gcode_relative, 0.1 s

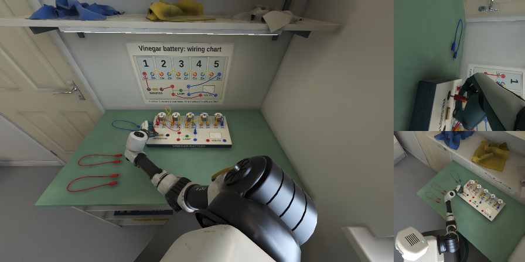R 592 -341 908, -2 -79 -62, 99 -8 7, 1, tips 17 34 106, 18 57 108, 7 45 63, -10 43 56, -22 42 51. Base. Head -50 45. Camera 52 -65 1483, 44 -54 -72, -77 -64 1

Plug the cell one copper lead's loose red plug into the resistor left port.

G91 G1 X-0.1 Y2.2 Z-0.4 A0.0 B0.0 C0.0 S0.0
M100 (thumb) 0.1 1.5 -1.0
M100 (index) 0.5 -1.5 -1.0
